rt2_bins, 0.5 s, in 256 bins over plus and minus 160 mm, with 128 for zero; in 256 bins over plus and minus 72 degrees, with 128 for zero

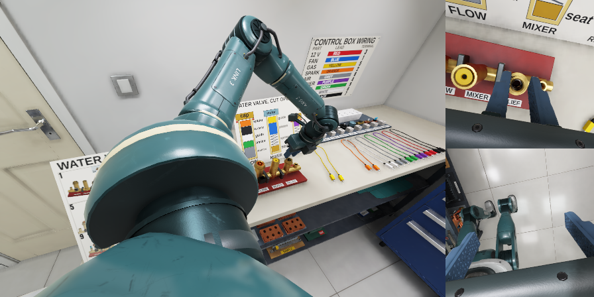R 309 -280 368, 0 0 -100, 0 -100 0, 110. L 471 448 125, 1 37 -93, 100 -2 0, 23. Base. Head 71 38. Camera 58 81 533, 26 74 -62, 95 -33 0

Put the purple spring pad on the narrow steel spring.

0 128 128 128 128 128 128 0 61 177 146 123 128 137 201 128 128 128 128 128
